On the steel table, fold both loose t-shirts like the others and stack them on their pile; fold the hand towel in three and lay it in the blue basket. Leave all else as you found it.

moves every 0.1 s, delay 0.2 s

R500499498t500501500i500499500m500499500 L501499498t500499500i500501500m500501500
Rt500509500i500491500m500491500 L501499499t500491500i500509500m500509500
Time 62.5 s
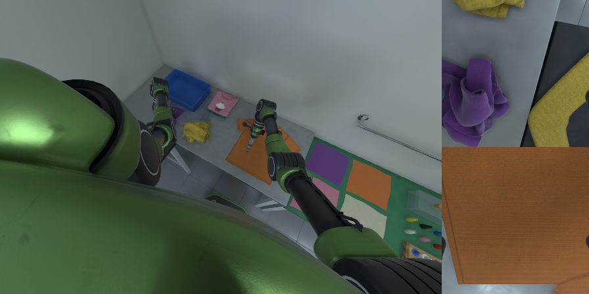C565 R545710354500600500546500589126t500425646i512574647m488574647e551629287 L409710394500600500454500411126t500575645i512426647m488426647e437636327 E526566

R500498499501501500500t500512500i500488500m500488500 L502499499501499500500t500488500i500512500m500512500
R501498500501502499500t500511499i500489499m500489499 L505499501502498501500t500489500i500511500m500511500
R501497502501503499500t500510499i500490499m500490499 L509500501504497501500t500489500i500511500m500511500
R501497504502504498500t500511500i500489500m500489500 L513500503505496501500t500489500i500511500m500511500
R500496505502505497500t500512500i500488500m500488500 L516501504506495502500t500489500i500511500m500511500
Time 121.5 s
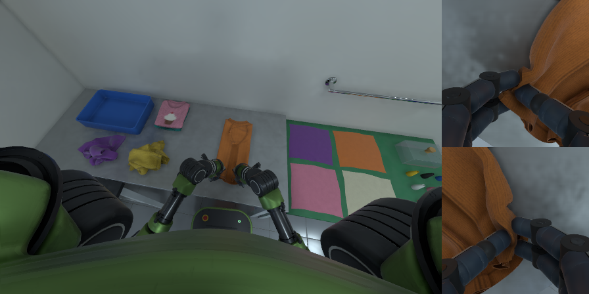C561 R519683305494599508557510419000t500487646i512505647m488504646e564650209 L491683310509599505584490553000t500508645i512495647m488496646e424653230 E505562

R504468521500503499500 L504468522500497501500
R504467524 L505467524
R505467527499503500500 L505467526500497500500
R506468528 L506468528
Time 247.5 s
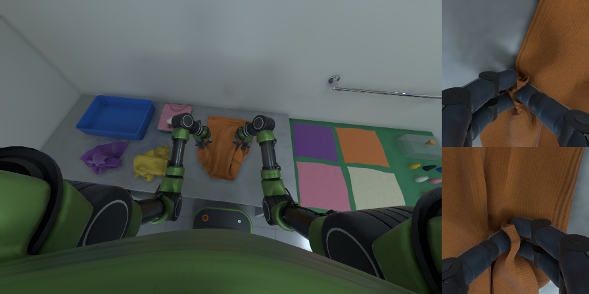C561 R526691353500600500597500476000t500490646i512505647m488506647e549654264 L472691355500600500599500512000t500508647i512494648m488494648e443655270 E505562

R507483493500506500500 L496485497500496500500
R509480491500507500500 L495482496500495500500
R511478490500508500500 L494480495500494500500
R513478489500508500500 L493480494500494500500
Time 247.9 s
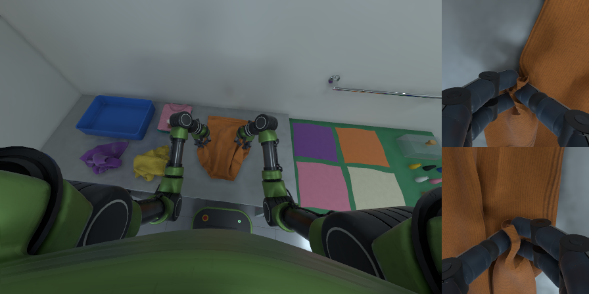C561 R528686351500600500595500470000t500490646i512505647m488506647e549654263 L471686355500600500599500516000t500508647i512494648m488494648e443655270 E505562

R514480487500509500500 L492482493500494500500
R515484486500509500500 L491486492500494500500
R516487485500509500500 L490489491500493500500
R517492483500510500500 L489493490500492500500
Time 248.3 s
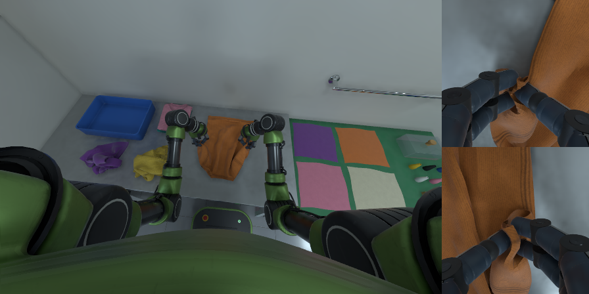C561 R532679347500600500592500460000t500490646i512505647m488505647e550655259 L468680353500600500597500523000t500508647i512494648m488494648e442656269 E505562

R518496482500512500500 L488496489500490500500
R520499480500515500500 L487498487500488500500
R523500477500516499500 L485499485500487500500
R526501474499517499500 L483500482500487500500
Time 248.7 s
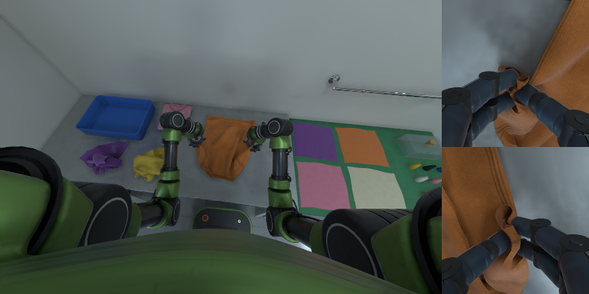C561 R538677341499600500586501448000t500490646i512504647m488505647e551656253 L464678350500600500594500534000t500508647i512494648m488494648e441656264 E505562

R527501473500517500500 L482500481500487501500
R528502472500517500500 L481500480500486501500
R527502472500517500500 L481501479500486500500
R525502473500517499500 L482501479500486500500
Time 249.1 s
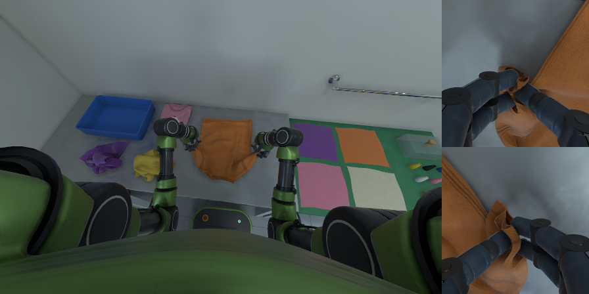C561 R546678333500600500575500434000t500490646i512504647m488505647e551657245 L459678345500600500588500547000t500508647i512494648m488494648e441657258 E505562

R523502474500517499500 L483501480500486500500
R520503477500516499500 L486501482500487501500
R517504479500515500500 L488502484500488501500
R514506482500513500500 L490504486500489501500
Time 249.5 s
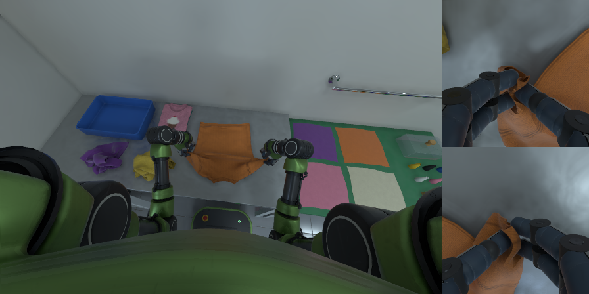C561 R555679323500600500558500419000t500490646i512504647m488505647e548657232 L452679338500600500578500562000t500508647i512495648m488494648e441657247 E505562

R512508483500511499500 L491506488500490500500
R511510485500510499500 L492509488500490500500
R510512485500509499500 L492512488500491500500
R509515486500509500500 L493515489500491501500
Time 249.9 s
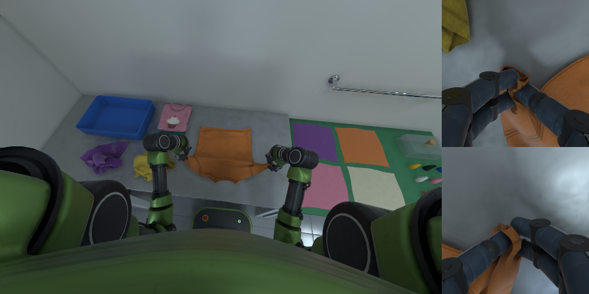C561 R559681318500600500547500412000t500490646i512504647m488505647e546656226 L449680334500600500571500571000t500508647i512495648m488495648e441656242 E505562

R509516488500508499500 L494516490500492500500
R507516490500507499500 L495516492500492500500
R505515492500507499500 L496515493500493500500
R503513494500506500500m500488494 L497513495500494501500
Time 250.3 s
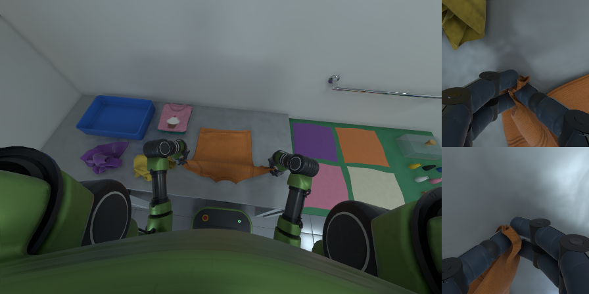C561 R562687314500600500537500407000t500490646i512504647m488505647e543654219 L447686330500600499562500578000t500508647i512495648m488495648e442655234 E505562

R502510495500505500500 L498511496501496501500
R502507497 L498508498501497501500
R502504498500502499500 L498505499
R501502499
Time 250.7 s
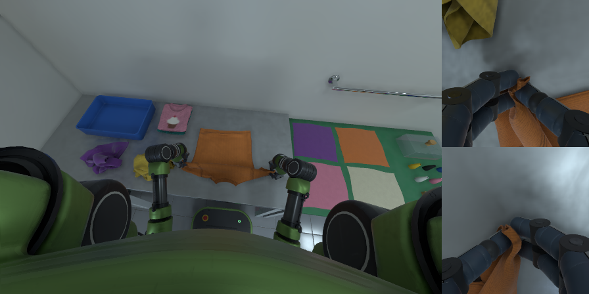C561 R563690312500600500532500405000t500490646i512504647m488505647e542653216 L447690329500600500558500582000t500508647i512495648m488495648e442655232 E505562

hold
R501500500500500500500 L499500499
hold
L499500499500500500500
